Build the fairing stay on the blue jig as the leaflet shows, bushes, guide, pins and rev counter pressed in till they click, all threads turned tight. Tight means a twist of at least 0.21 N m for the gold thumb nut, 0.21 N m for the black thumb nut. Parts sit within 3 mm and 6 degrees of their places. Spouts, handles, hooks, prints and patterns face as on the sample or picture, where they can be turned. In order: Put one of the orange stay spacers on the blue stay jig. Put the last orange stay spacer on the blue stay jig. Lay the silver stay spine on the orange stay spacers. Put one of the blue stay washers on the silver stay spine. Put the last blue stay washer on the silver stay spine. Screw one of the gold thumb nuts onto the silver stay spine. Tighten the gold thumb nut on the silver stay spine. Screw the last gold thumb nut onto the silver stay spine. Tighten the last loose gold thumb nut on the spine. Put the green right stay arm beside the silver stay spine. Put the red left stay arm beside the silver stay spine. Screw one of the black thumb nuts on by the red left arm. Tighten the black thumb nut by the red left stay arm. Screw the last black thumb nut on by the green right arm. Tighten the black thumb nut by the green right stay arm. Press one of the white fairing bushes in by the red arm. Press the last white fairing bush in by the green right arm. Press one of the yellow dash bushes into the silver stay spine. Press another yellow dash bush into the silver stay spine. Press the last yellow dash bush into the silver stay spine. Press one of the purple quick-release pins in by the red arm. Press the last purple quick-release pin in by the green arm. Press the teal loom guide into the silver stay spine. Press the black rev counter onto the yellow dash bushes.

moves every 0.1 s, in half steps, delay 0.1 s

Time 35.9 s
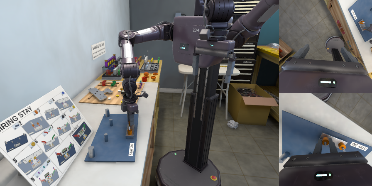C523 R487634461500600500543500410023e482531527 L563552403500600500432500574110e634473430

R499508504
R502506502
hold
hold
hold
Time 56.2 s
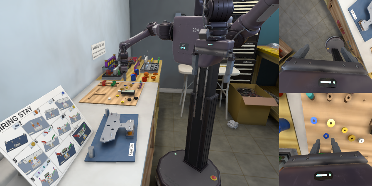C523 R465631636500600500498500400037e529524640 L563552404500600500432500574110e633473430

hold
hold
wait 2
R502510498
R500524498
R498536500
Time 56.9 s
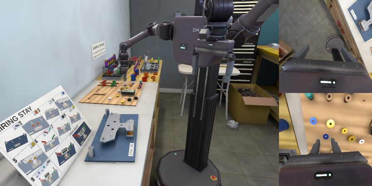C523 R466632636500600500498500400037e529524640 L563552404500600500432500574110e633473430

R498544500e479520494
R500540500500500502500
R502528500
R504518499
R502512498
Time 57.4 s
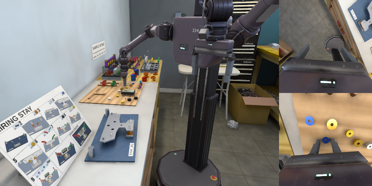C523 R465643636500600500498500400037e524527639 L563552404500600500432500574110e633473430

hold
hold
hold
R502502500500500500463
hold
hold
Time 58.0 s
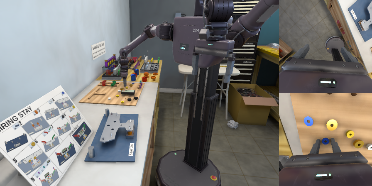C523 R465644635500600500498500400037e523528639 L563552404500600500432500574110e633473430

hold
hold
hold
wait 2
R502484500
R503464494
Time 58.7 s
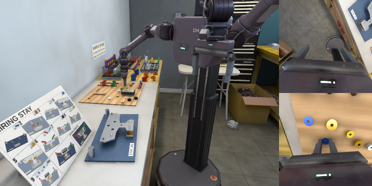C523 R465644635500600500498500400023e523528639 L563552404500600500432500574110e633473430

R507446473
R512440445e525490507
R514456419e509500504
R514478399e494504499
R515490391500498500500e479506494
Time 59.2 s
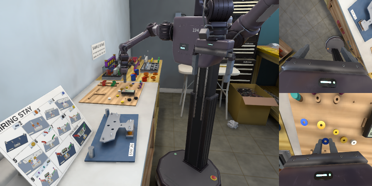C523 R466632624499600500498500400023e529525640 L563552404500600500432500574110e633473430

R514490391e469510490
R515492391e458508486
R517490391e450506483
R520490390500498500500e439504477
R515490391e430502471
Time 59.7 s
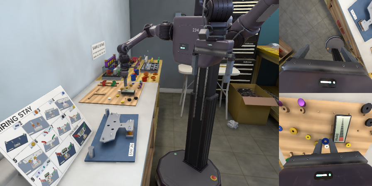C523 R470629594500600500499500400023e520527638 L563552404500600500432500574110e633473430

R515490391e422500462
R515490391e415498450
R516488389498498500500e411494439
R517488391
R517490391
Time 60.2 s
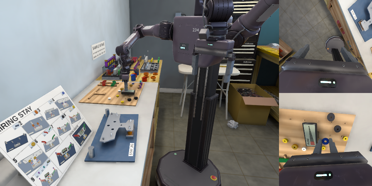C523 R474627564499600500501500400023e499527626 L563552404500600500432500574110e633473430

R515490391500500500500
R517490391
R517488391500498500500e435486387
R515488391e445486385
R515488391e458490385
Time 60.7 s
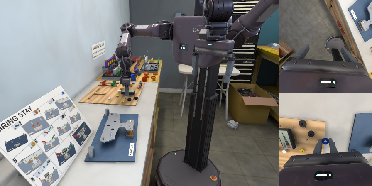C523 R478625534500600501502501400023e478523600 L563552404500600500432500574110e633473430

R517490391e468494383
R515490391498498500500e480494385
R515490391
R515490393
R515490393
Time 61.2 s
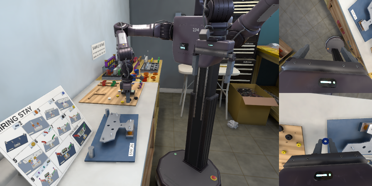C523 R481622503500600500503500400023e470521569 L563552404500600500432500574110e634473430

R515494393500498500500
R515502393
R514508397
R514512411498498502500
R511514429
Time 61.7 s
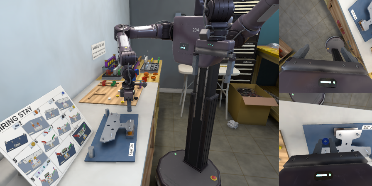C523 R485622473500600501503501400023e475524540 L563552403500600500432500574110e634473430

R506512452
R503506474
R501502492
hold
hold
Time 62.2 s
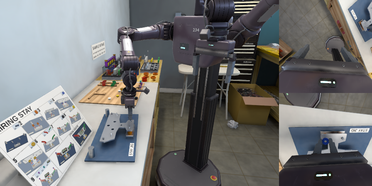C523 R487625461500600500504500400023e480526529 L563552403500600500432500574110e634473430

hold
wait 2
R499498504
R497500506
hold
hold
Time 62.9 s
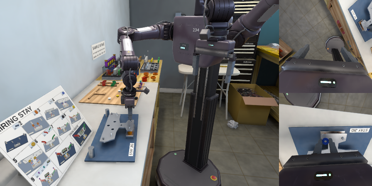C523 R487625461500600500504500400023e480526529 L563552403500600500432500574110e634473430

R499498504
hold
R501498504
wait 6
R502500502
R504504503
R504508503
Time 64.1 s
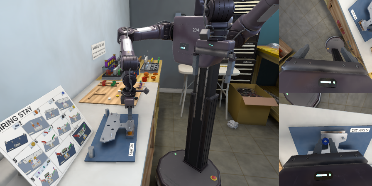C523 R487625461500600500504500400023e480527529 L563552403500600500432500574110e634473430

R501510504
R501510504
R501510504
R500510502
R500508502
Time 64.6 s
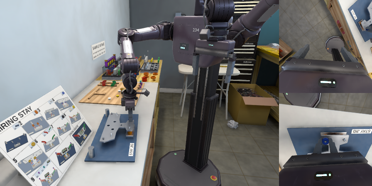C523 R487628461500600500504500400023e481528529 L563552403500600500432500574110e634473430

R502508502
R501510504
R499510504
R499508504
R499506504
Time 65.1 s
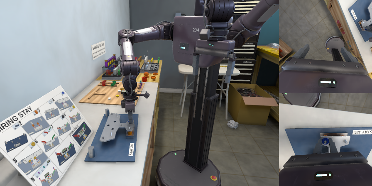C523 R487631461500600500504500400023e481530528 L563552403500600500432500574110e634473430

hold
hold
hold
R499500504500500498512
hold
hold
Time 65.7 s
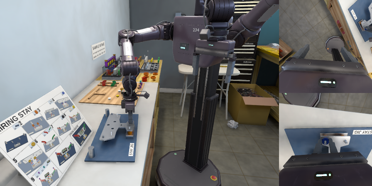C523 R487631461500600500504500400023e481530528 L563552403500600500432500574110e634473430

hold
hold
R502498502
R502494502
R502480502
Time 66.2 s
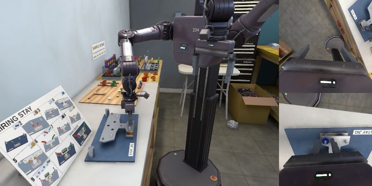C523 R487632461500600500504500400035e481530528 L563552403500600500432500574110e634473430

R501464508500500500503
R496450532
R496448558
R493466586
R492490604
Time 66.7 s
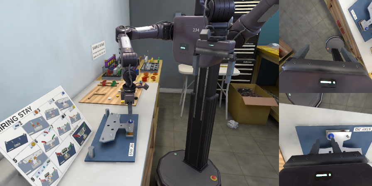C523 R486621469500600500504500400038e477525535 L563552403500600500432500574110e634473430

R490502612
R490504610
R490504610
R492502610e495492597
R492502610
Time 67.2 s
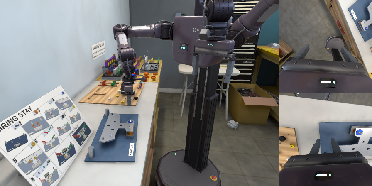C523 R483621499500600500504500400038e470524563 L563552404500600500432500574110e634473430

R493502608
R492504610
R490504610
R492504610
R493502608
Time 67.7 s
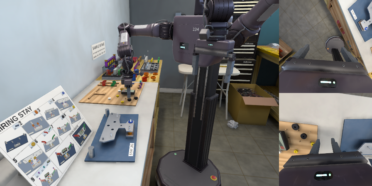C523 R481622529500600500504500400038e475523594 L563552404500600500432500574110e634472429

R493502608
R494502611
R496502611e583512590
R497502609502500500500e591518579
R499502609
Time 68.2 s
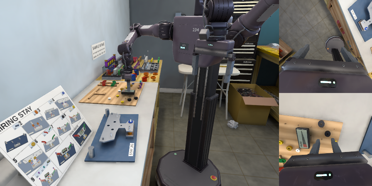C523 R479623559501600500504500400038e495525623 L563552404500600500432500574110e634473429

R503504608
R505504609e589486546
R505502609
R505502611
R507502609
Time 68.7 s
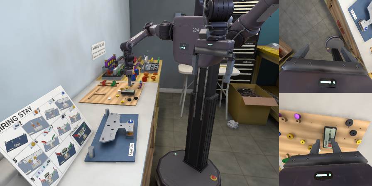C523 R479624589501600500504500400038e521525638 L563552404500600500432500574110e633473430

R507502607e567490514
R509502607e559490509
R509504607e548488505
R509506607e536484502
R509510607e526490501
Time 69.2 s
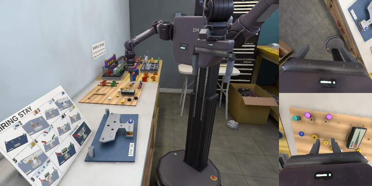C523 R481626619501600500504500400038e540521642 L563552404500600500432500574110e633473430

R510514603e518496499
R508516589 Le498502500
R505514572e498498500
R505510550e496504501
R505506529
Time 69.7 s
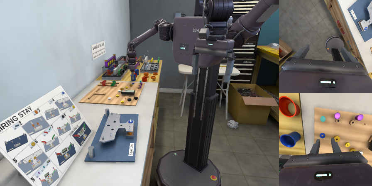C523 R483630644501600500504500400038e544519642 L563552404500600500432500574110e633473430

R504502513
hold
hold
hold
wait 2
R504498499
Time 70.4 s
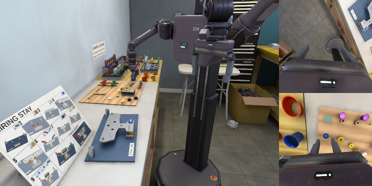C523 R483630646500600500505500400038e544519642 L563552404500600500432500574110e633472429

R505498497
hold
hold
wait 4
R502510498
R500524498
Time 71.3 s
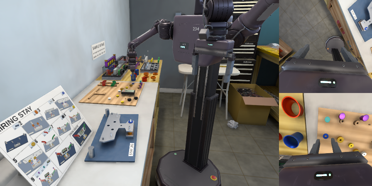C523 R483630646500600500504500400038e544519642 L563552404500600500432500574110e633472429

R498538500
R500546502
R500540500
R502528500e492520499
R504518499
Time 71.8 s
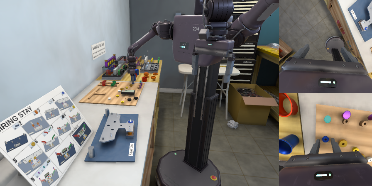C523 R482641646501600500505500400038e539523642 L563552404500600500432500574110e633472429

R504512499
R504506501
hold
hold
R502502500500500500462
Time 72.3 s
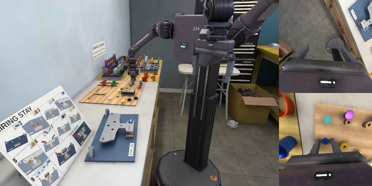C523 R483644646500600500504500400038e538525642 L563552404500600500432500574110e633472429

hold
hold
hold
hold
hold
hold
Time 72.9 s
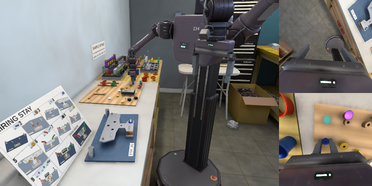C523 R482644645500600500505500400025e538525642 L563552404500600500432500574110e633472429

R502502502
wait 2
R502486502e510500502 Le497508504
R502468498e516492503
R502448478e520480504
R501438451e518476501 Le498496502
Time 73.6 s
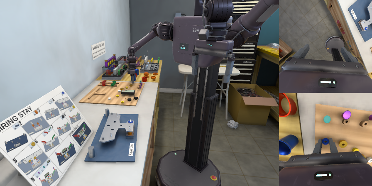C523 R482639645500600500504500400025e541525642 L562552404500600500432500574110e633473429

R498456422e506492499
R497480404
R494490395
R494492395
R495492393e462514497
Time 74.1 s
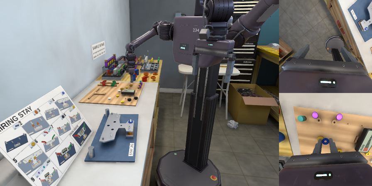C523 R481631621500600501504501400025e541522642 L563552404500600500432500574110e633473430

R496492396e452518493
R496492396500502500500e443518492
R499492394e431516486
R497490394e424510482
R496492396e415510473
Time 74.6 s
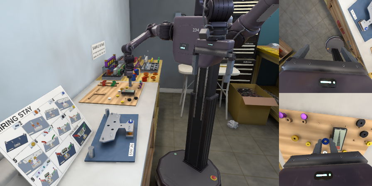C523 R479629592500600501504501400025e527527640 L563552404500600500432500574110e633473430

R500492396498500500500
R501490394
R503492395
R503492395
R505490393
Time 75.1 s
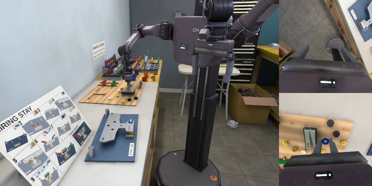C523 R478627563500600500504500400025e502527628 L563552404500600500432500574110e633473430

R507490396
R508492396
R508492396500502500500
R510490396e439486385
R510490396e452486384
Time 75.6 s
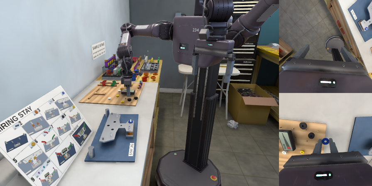C523 R480625534501600501503501400025e479524603 L563552404500600500432500574110e633473430

R510490396e464492386
R511490394e475498392
R508492396e485500390
R508492398e493498393
R508488396
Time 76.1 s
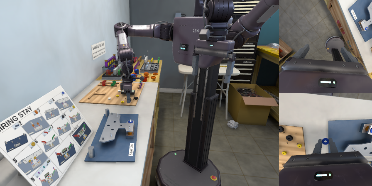C523 R482623505501600501503501400025e470522573 L563552404500600500432500574110e634473430

R510490396
R510494396
R508492398
R508494398
R508498398
